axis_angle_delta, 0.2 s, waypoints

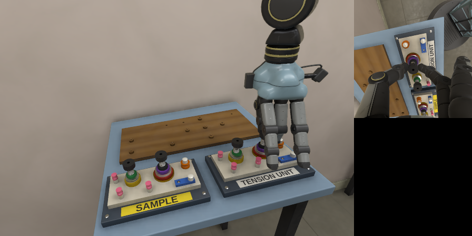R 445 -223 97, 0 0 -100, -68 73 0, 21, tips 0 -23 176, 30 112 168, 0 22 179, -30 114 166. Base. Camera 307 201 382, 64 -59 -50, -71 -70 -8

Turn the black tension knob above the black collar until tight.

position: 0.1 0.0 0.0; rotation: -0.01 -0.01 -1.00 26.2; gripper: 0.6; thumb: 0.0 0.5 -0.1; index: 0.0 0.5 -0.3; middle: 0.0 -0.8 -0.2; ring: 0.0 -0.5 0.3
base: 0.0 0.0 0.0
